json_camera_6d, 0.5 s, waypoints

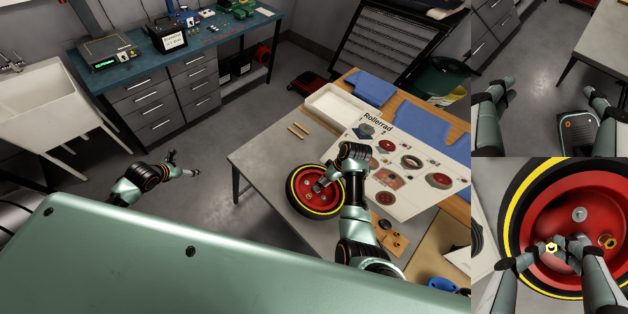R 388 109 763, 0 52 86, -78 53 -32, 10, tips 0 -13 146, 12 13 147, -12 14 147. L -211 39 730, 25 -8 97, 92 34 -21, 107, tips 0 63 145, 12 -61 147, -12 -62 147. Base. Camera 797, 0 -51 -86
{"right": {"position": [0.388, 0.109, 0.763], "rotation": [0.622, 0.668, -0.408, -0.783, 0.534, -0.320], "gripper": 0.010, "thumb": [0.000, -0.013, 0.146], "index": [0.012, 0.013, 0.147], "middle": [-0.012, 0.014, 0.147]}, "left": {"position": [-0.211, 0.039, 0.730], "rotation": [0.312, -0.937, -0.155, 0.918, 0.340, -0.206], "gripper": 0.107, "thumb": [0.000, 0.063, 0.145], "index": [0.012, -0.061, 0.147], "middle": [-0.012, -0.062, 0.147]}, "base": [0.000, 0.000, 0.000]}

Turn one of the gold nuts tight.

{"right": {"position": [0.389, 0.112, 0.762], "rotation": [-0.338, 0.806, -0.487, -0.941, -0.288, 0.176], "gripper": 0.000, "thumb": [0.000, -0.003, 0.141], "index": [0.012, 0.005, 0.143], "middle": [-0.012, 0.005, 0.143]}, "left": {"position": [-0.211, 0.039, 0.730], "rotation": [0.312, -0.937, -0.155, 0.918, 0.340, -0.206], "gripper": 0.107, "thumb": [0.000, 0.063, 0.145], "index": [0.012, -0.061, 0.147], "middle": [-0.012, -0.062, 0.146]}, "base": [0.000, 0.000, 0.000]}
